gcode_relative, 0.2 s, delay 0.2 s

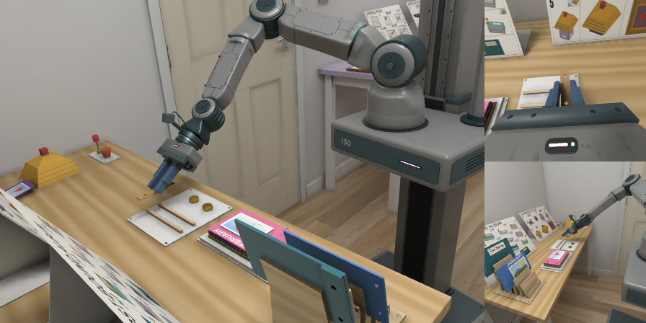R 664 -212 76, 81 14 -57, 17 -99 1, 19. Base. Camera 939 646 515, -47 -78 -41, -83 55 -9

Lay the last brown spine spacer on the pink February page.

G91 G1 X-16.0 Y41.8 Z1.6 A0.0 B0.0 C0.0 S0.0
